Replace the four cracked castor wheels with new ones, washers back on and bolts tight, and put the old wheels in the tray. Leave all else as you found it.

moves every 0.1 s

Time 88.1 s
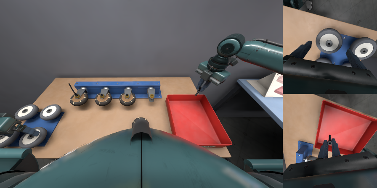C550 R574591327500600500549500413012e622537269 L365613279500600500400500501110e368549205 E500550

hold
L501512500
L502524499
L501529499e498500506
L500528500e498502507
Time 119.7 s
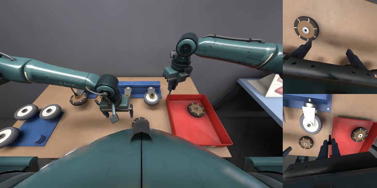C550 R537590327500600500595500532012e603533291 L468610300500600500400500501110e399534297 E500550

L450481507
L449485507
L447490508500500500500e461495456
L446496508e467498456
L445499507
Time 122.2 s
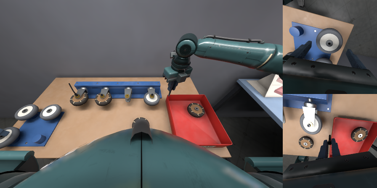C550 R537591327500600500595500532012e603533291 L330613279501600500400501501110e365543215 E500550

hold
L501500501500500501500
hold
L500502500
L501511499
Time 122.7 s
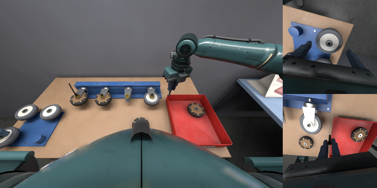C550 R537591327500600500595500532012e603533291 L330613279500600500400500501110e365543215 E500550

L502522498
L502529499
L500529500
L500519500
L500508500
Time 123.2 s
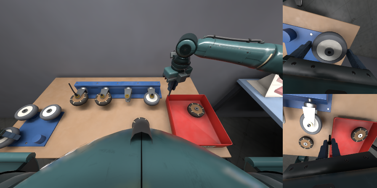C550 R537591327500600500595500532012e603533291 L331626279500600500400500501110e364542218 E500550

hold
hold
L500500500500500500476
hold
hold
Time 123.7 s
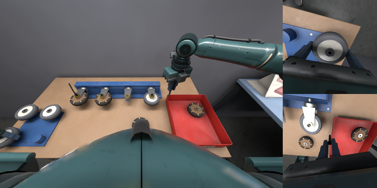C550 R537591327500600500595500532012e603533291 L331626279500600500400500501099e364542218 E500550

hold
hold
hold
L500493500
L500485500
L500478500e502504492
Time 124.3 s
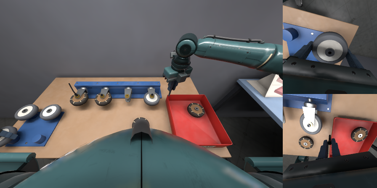C550 R537591327500600500595500532012e603533291 L331622279500600500400500501099e364542217 E500550

L503474501
L515473505
L529476508
L541486511
L549498513e501502497
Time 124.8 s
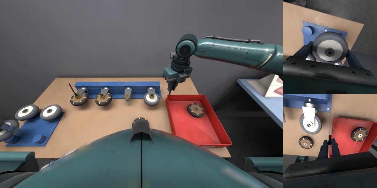C550 R537591327500600500595500532012e603533291 L345612283499600500400499501099e365543212 E500550

L550503514
L550503515
L551503514
L551503514
L551503514e496497518
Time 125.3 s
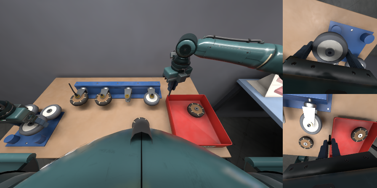C550 R537591327500600500595500532012e603533291 L372613290499600500400499501099e364542216 E500550

L551503514e496497523
L551503514e497497530
L550503514
L550503514
L550503514499500499500
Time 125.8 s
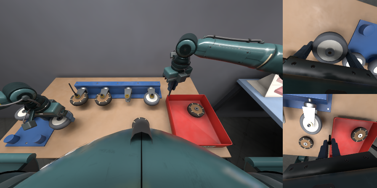C550 R537591327500600500595500532012e603533291 L400616298499600500400499501099e363539234 E500550

L550502514
L551502513
L551503511e513493551
L551503509e518492551
L552503508
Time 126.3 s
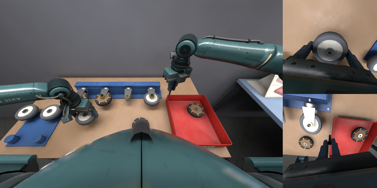C550 R537591327500600500595500532012e603533291 L428617303500600500400500501099e369535261 E500550

L552502506
L552502503500500500500
L552503502
L552503501
L552503500e540503540
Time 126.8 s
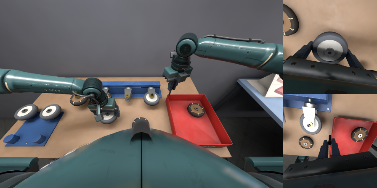C550 R537590327500600500595500532012e603533291 L457619305500600500400500501099e386537287 E500550

L552503502e544503536
L549503506e542505530
L537501521e536504522
L523500536
L510499537
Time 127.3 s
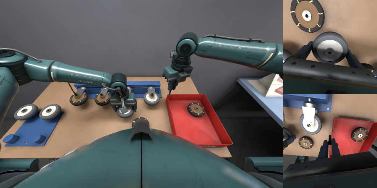C550 R537590327500600500595500532012e603533291 L476620315500600500400500501099e407538301 E500550

L503499528
L500499515
L499499505
hold
hold
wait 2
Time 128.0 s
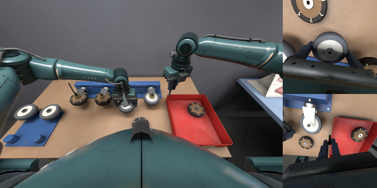C550 R537590327500600500595500532012e603533291 L477620321500600500400500501099e409538302 E500550

L500499508
L500499515
L501500513
L501499507
L500498503
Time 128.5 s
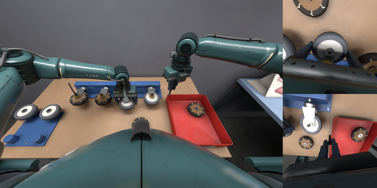C550 R537590327500600500595500532012e603533291 L477620326500600500400500501099e410539303 E500550

L500498503
L500499503
L500500504
L500500509
L500499513
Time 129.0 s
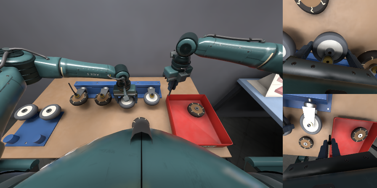C550 R537590327500600500595500532012e603533291 L477620328500600500400500501099e411539303 E500550

L500499514
L500499512
L500500507
hold
hold
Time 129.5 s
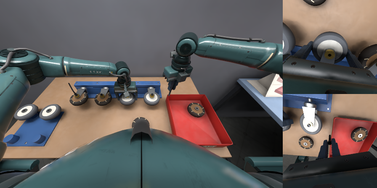C550 R537590327500600500595500532012e603533291 L477620333500600500400500501099e413540304 E500550

hold
L500500500500500500511
hold
hold
hold
L500492499
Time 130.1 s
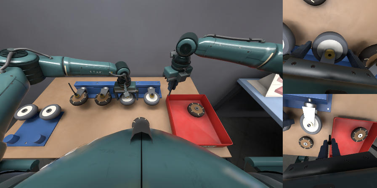C550 R537590327500600500595500532012e603533291 L477620333500600500400500501110e413540304 E500550

L500477499
R488500501 L495464500500503500460
R466500504 L486457500500509500460e484474492
R449500506 L471463500500513500460
R443500506 L455478500500514500460
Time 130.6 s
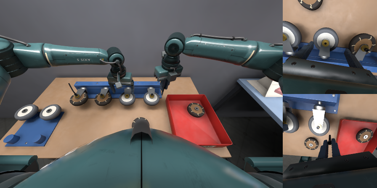C550 R524591329500600499595500532012e592533298 L470603333500600501401500512092e405530300 E500550

R444500506501500500500e452499521 L447491500500514500460
R445499506e451498517 L445494501500514500460
R445501505e450498513 L444494501500515500460
R445504505 L444494501500515500460
R445506506 L444494501500514501466
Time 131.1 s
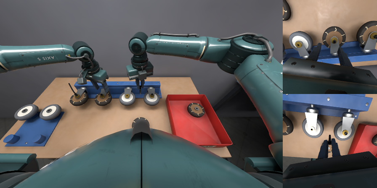C550 R494591332501600500595500532012e565533307 L441598334501600501408500539047e385530285 E500550

R446508506 L445494501500514501500
R459507505 L445495501500514500500
R480504502 L444496501500515500500e482501474
L446498500499514499500e486501478
L450500499496513497500e490502483
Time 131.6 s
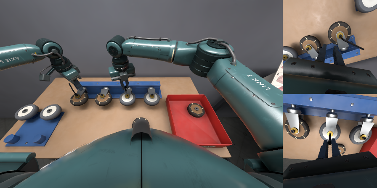C550 R477594334500600500595500532012e547536307 L411596335501600499421502561022e374531270 E500550

L464502499496523496500
L482501500499540497500
L497500500502552498500
L501500500504556498500
L501500500504555498500e500499500
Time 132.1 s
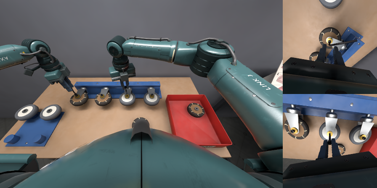C550 R477594334500600500595500532012e547536307 L401597334505600495484506598022e372533268 E500550

L500500500503555498500
L501499501503556498500
L500500500503556498500
L500500500502543498500
L500500500501520499500
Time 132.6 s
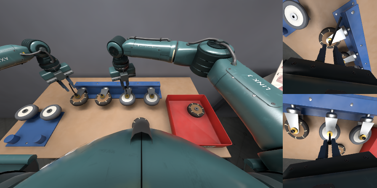C550 R477595334500600500595500532012e547536307 L401597335505600495572500569022e372534268 E500550

hold
L500500500500501500500
hold
hold
R500506501
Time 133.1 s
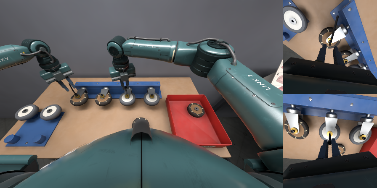C550 R477595334500600500595500532012e547536307 L401597335505600495576500565022e372534268 E500550

R500512501
R500512500
R500508500
R500506500
R500506500
